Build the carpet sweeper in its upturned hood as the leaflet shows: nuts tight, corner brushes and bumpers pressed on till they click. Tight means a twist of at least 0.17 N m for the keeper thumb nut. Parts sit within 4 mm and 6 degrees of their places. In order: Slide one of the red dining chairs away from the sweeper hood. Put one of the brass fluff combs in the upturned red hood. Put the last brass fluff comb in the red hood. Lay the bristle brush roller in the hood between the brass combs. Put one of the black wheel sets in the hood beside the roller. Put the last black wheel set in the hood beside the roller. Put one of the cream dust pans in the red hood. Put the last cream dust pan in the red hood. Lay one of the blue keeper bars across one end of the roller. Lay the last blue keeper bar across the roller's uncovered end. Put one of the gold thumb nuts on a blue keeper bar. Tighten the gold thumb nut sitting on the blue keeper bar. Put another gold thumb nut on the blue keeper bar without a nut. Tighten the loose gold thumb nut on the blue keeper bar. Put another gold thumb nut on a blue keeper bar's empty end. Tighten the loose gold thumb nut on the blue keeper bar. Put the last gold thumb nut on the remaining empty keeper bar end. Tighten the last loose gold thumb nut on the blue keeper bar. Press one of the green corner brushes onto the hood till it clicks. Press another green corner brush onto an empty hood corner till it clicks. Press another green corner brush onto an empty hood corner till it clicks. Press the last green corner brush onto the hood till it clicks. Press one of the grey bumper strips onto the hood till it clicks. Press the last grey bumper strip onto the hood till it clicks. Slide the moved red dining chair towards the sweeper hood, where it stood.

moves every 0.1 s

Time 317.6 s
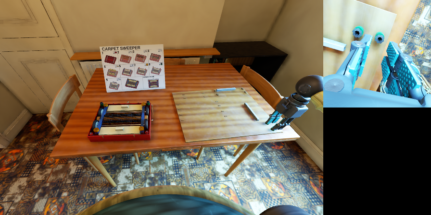C545 R641638357500600500514500401030e680607245 E492544

R499516500
R498515500
R498511499
R499508500
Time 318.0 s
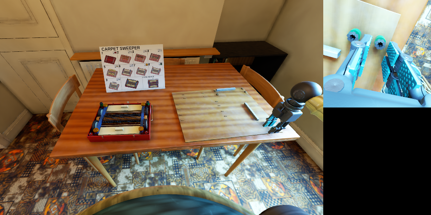C545 R640645356500600500514500401030e679608244 E492544

R499504500
hold
R499499500500500500469
R499499500
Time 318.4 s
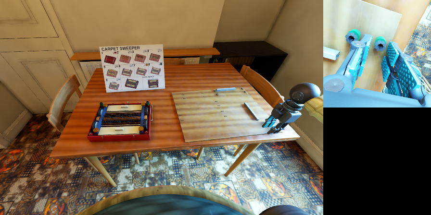C545 R640646357500600500514500401029e679608244 E492544

hold
hold
hold
hold
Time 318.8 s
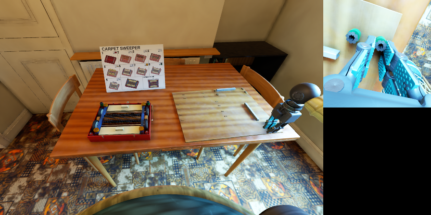C545 R641646357500600500514500401017e680608244 E492544

R500492499e499504502
R497483499
R485476499
R471473499500499500500
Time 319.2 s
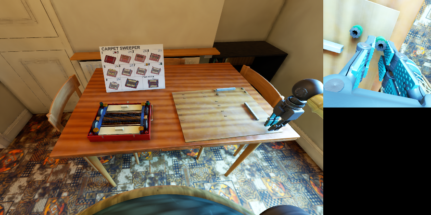C545 R638639356500600500514500401017e679608245 E492544

R458478498
R449486497
R445492497500499500500
R444494497
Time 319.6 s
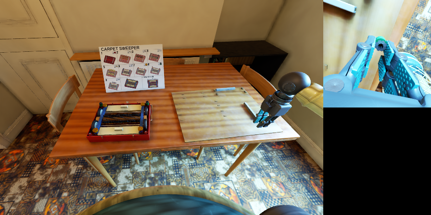C545 R617633355501600500515500401017e680597254 E492544

R444495496
R446496497
R446497497500499502500
R447497497
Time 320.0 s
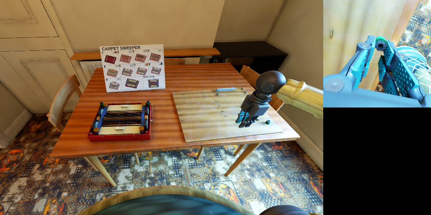C545 R595631353502600500516500401017e681580269 E492544

R448498497
R447496497500499501500
R445495497500499501500
R445495496
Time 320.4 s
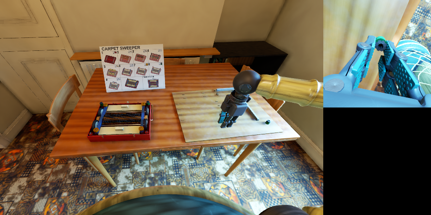C545 R572630351502600500517500401017e673558288 E492544

R445496496500499502500
R446496497
R446496497
R445496497e458467545
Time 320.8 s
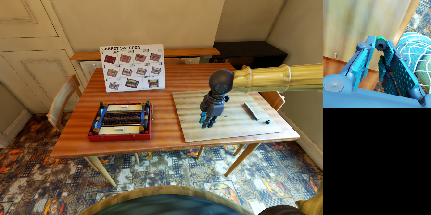C545 R548628349501600501517500402017e656537308 E492544

R445496496500499501500e455472544
R446496497e453475541
R446496497e452477538
R446496496499499502500e449481535
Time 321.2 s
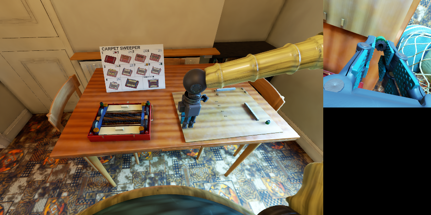C545 R525627347501600501518501402017e635525327 E492544

R445496497e448481532
R445497497e447484530
R446496497e447487527
R446496497500499501500e447490525
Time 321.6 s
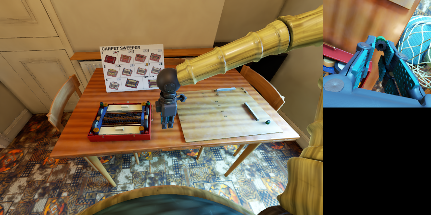C545 R501625345501600500519500402017e611517340 E492544

R446496497e446491522
R445496497e446493519
R445496496e447495517
R446496497500499501500e447496514
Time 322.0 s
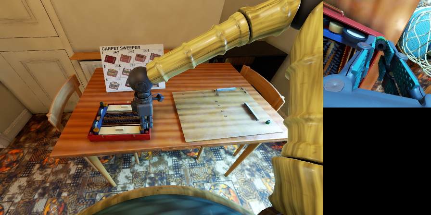C545 R478624343501600500520500402017e586513348 E492544

R446496497e448497512
R445496497e449500510
R445496497e449501508
R446496497e450502506
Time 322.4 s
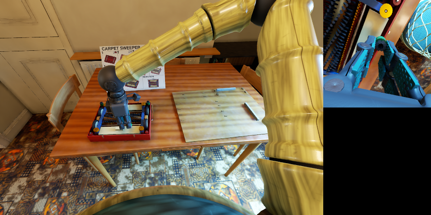C545 R455622341501600500521500402017e563513352 E492544

R446496498500499501500e450502504
R446496497e451504502
R446497497e452505500
R446497497e452507499
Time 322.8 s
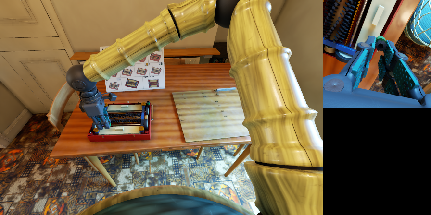C545 R431621339501600500522500402017e541514353 E492544

R449501497e454509498
R453507498500499501500e457511498
R464513499e466513499
R477518499e476513501
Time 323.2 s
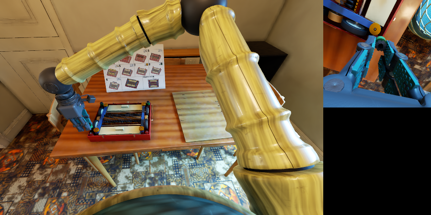C545 R412623338501600500523499403017e522519352 E492544

R489518499e487511502
R496513501e495506502
Re499503501
R500502500
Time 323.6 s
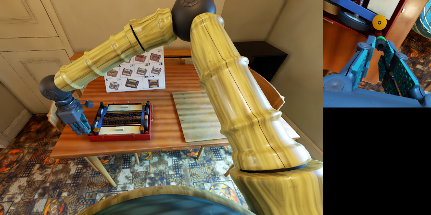C545 R408629338500600500523500403017e518522352 E492544

hold
hold
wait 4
R500501500
R500503501
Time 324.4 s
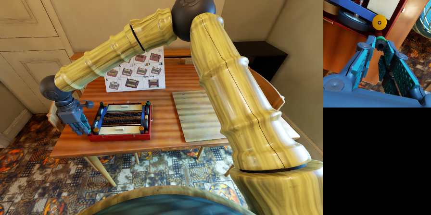C545 R408630338500600500523500403017e518522352 E492544

R500505502
R499505502
R499505500
R500505499
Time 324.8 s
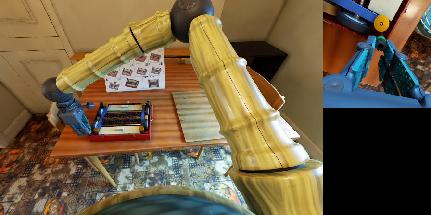C545 R408632338500600500523500403017e517524353 E492544

R500505500
R500505500
R500505500
R500505500
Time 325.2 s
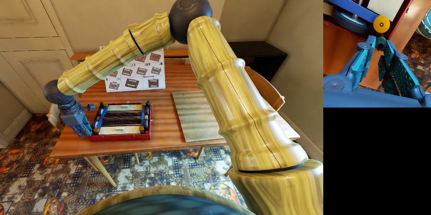C545 R408634338500600500523500403017e517524353 E492544

R500505500e500504502
R500505500e500504502
R500504500e500502501
Re500502501
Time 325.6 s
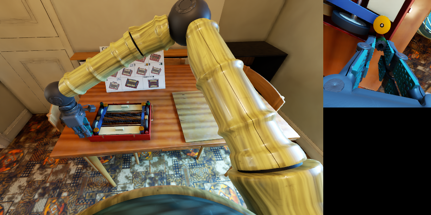C545 R408636339500600500523500403017e516526353 E492544

hold
hold
R501504500500500501500
R501507500
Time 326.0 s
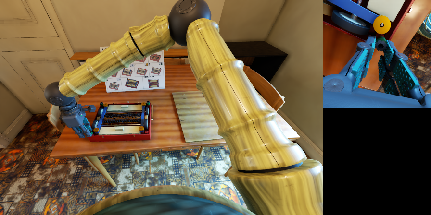C545 R408636339500600501523501403017e516526354 E492544

R501510500
R500513500
R500514500
R500512500
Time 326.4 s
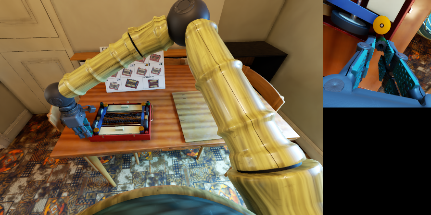C545 R408637339501600501523500403017e515526354 E492544

R500507500
R501502500
R501499500
R500498500
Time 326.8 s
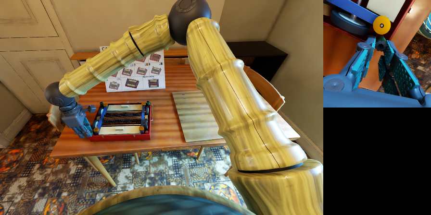C545 R408636338500600500523500403017e516525353 E492544

hold
R500497500
hold
hold
R500500500
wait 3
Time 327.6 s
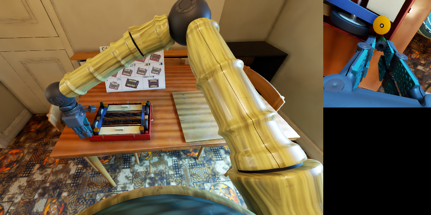C545 R408636338500600500523500403017e516525353 E492544

R500500500500500500510
R500500500500500500508
hold
hold
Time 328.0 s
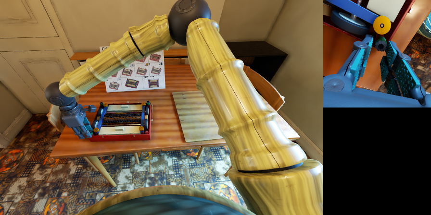C545 R408636339500600500523500403025e516526353 E492544

R500496499
R501488500
R506480501501501500500
R516475502e521485498
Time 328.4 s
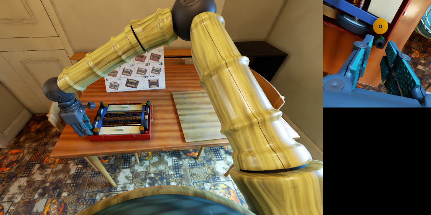C545 R410630339500600501522501402025e518522352 E492544

R529477502500501500503e533486501
R542485504499502500500e543486502
R550493505e548487502
R553498505500502500500e549491502
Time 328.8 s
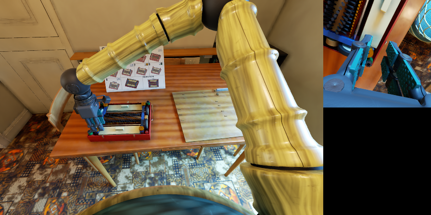C545 R429624341499600500520501402029e536516353 E492544

R554500506e550493501
R554502506500501499500e549495499
R553502505500502499503e549497497
R553502505e550497495
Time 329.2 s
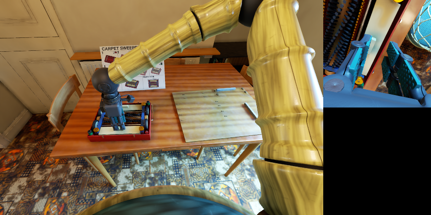C545 R453625344499600501517501401032e559513353 E492544

R554501506499501499500e551498493
R554501506499502499500e552500491
R553501506500502499500e552501489
R553502506e552503487
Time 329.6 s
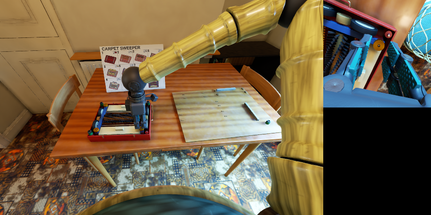C545 R476625347499600501515501401031e582513349 E492544

R553502506500501499503e552504484
R554502506500502499500e553506481
R554501506500502499504e553507479
R554501506500502499500e553509477
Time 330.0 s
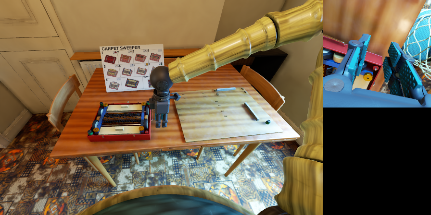C545 R500626350499600500512501401036e607516341 E492544

R554501506500502499500e552511474
R554502506e551514472
R553501506500501499500e550516469
R553501506500502499500e549518467
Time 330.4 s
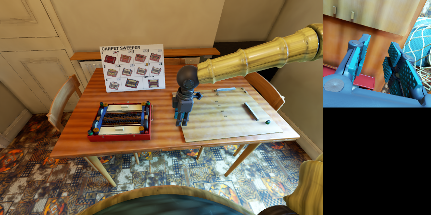C545 R524626352499600500510500401036e631522329 E492544

R554501506500502499503e548521464
R554501506500502498500e546523463
R554501506500502498503e544525461
R554501506500502499500e541528459
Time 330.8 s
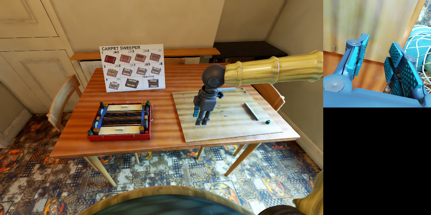C545 R547627355499600500507500400040e652533312 E492544

R554501506e537531459
R554502506500502498500e534534460
R554502507e531538460
R554501507500502499500
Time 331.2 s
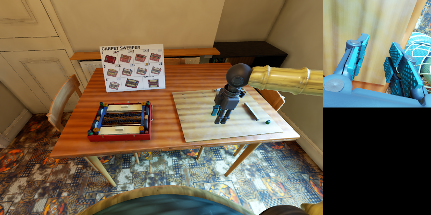C545 R571627358499600500505500400040e669549293 E492544

R554501506500502499503
R554501506500502498500
R554501506500502498504
R554501506
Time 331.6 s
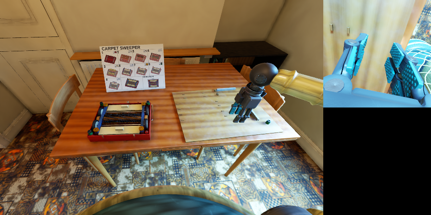C545 R594627361499600500503500400044e678570275 E492544

R555501505500502498500
R555501506
R554501506500502498500
R554501506500502499503
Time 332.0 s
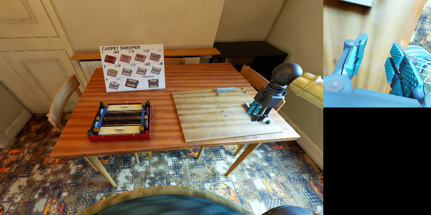C545 R618628364499600501500501400046e681589263 E492544

R555501506500502499500
R555502506
R552503505500501498500
R545506504500502498500e501501488
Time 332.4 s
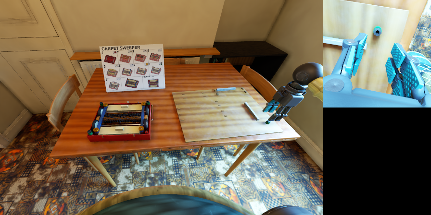C545 R640629366499600501498501400047e680600256 E492544

R534508503e501497492
R518509502
R506508501
hold
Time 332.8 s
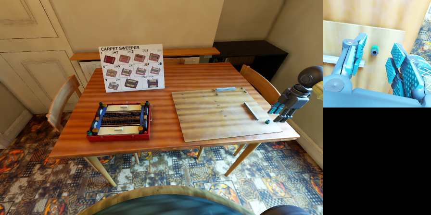C545 R646634367499600500497500400047e679600253 E492544

R498499500
hold
hold
hold
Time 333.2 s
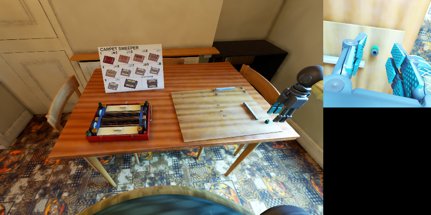C545 R645634367500600501497501400047e678599253 E492544

hold
R497499500
R497499500
hold
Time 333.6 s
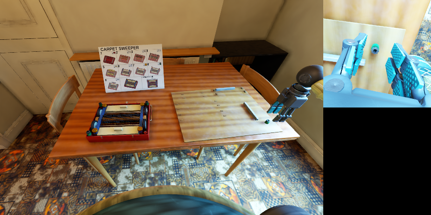C545 R645633367500600501497501400047e679599253 E492544

R500500500
hold
hold
R501508500499501500490
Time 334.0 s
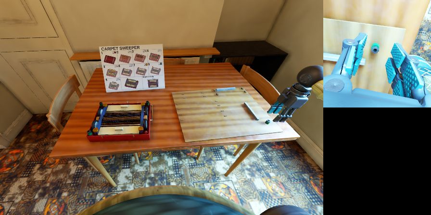C545 R646633367500600501497501400046e680599253 E492544

R502513500499501500484
R502516500
R501517500
R501517500
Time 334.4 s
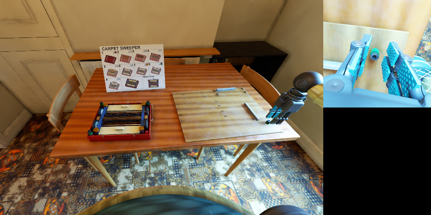C545 R648640368500600500496500400031e681599253 E492544

R500516500
R499512500
R498508500
hold
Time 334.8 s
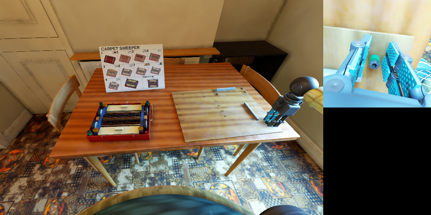C545 R647646368500600500496500400031e680600252 E492544

R498500499
hold
hold
R498500500500500500469
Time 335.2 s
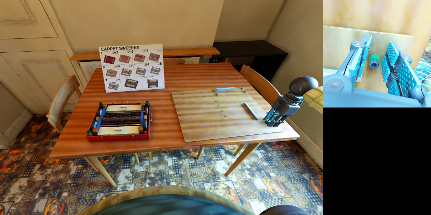C545 R646646367500600500496500400030e679600252 E492544

hold
hold
hold
hold
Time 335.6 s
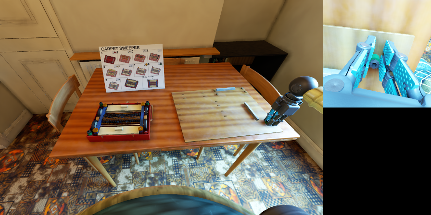C545 R646646368500600500496500400018e680600252 E492544

hold
hold
hold
R501501499
hold
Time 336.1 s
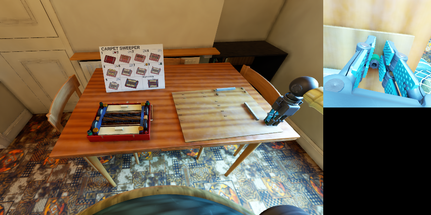C545 R647646368500600500496500400018e680600252 E492544

R501501500
hold
hold
R500493500
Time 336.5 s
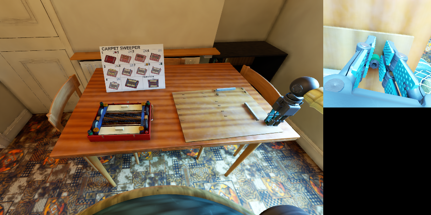C545 R648646368500600500496500400018e681600252 E492544

R497484499
R485475498
R471472496500501500500
R457477495
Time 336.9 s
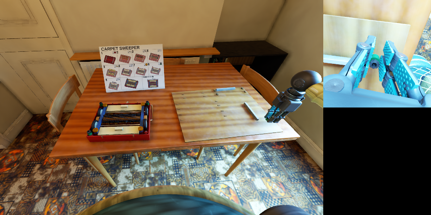C545 R641637366500600500496500400018e679598253 E492544

R447484493
R443489493
R443492493500501501500
R443493492
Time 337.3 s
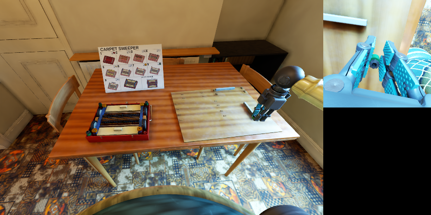C545 R617632363501600500495500400018e678589261 E492544

R443494493
R445495493500501501500
R446496493
R448496493
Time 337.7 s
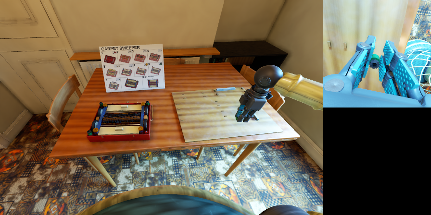C545 R595629359501600501493501400018e679574273 E492544

R449497494
R450497494499501502500e484456535
R447495493e479453538
R444493492500501501500e475456540
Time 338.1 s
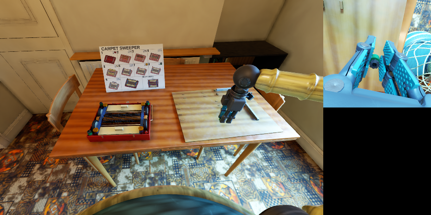C545 R572628356501600500492500400018e671555289 E492544

R443494492e472461541
R445495493
R447495493500501502500
R446494493e462467539
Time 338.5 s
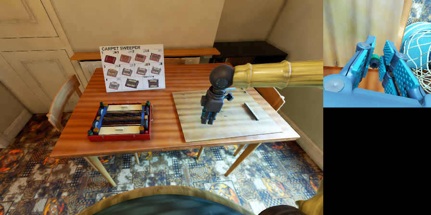C545 R549625352501600500491500400018e656537308 E492544

R445494493e458471539
R445495493500501501500e455473538
R446495493e453475536
R446494493e451477534
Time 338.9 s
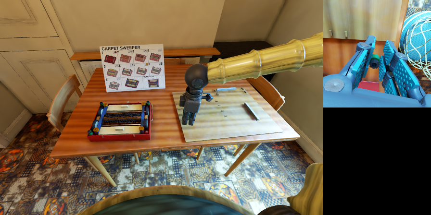C545 R526623349501600501490501401018e636524324 E492544

R445494492e449479531
R445495493500501501500e448481529
R445495493e448484527
R448499493e448488525
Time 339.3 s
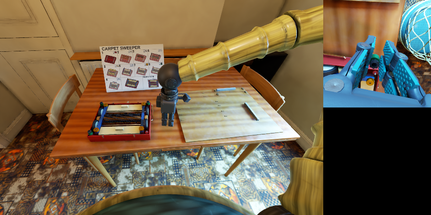C545 R502621345501600501489501401018e612515337 E492544

R451504494e450492522
R462512496499501501500
R475518498
R488517499
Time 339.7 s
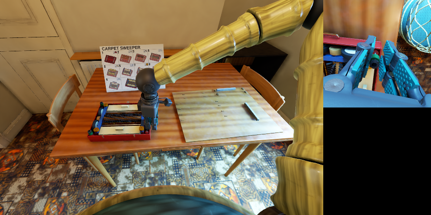C545 R486626343501600500488500401018e593513346 E492544

R496513500
R499507500
hold
R500500500
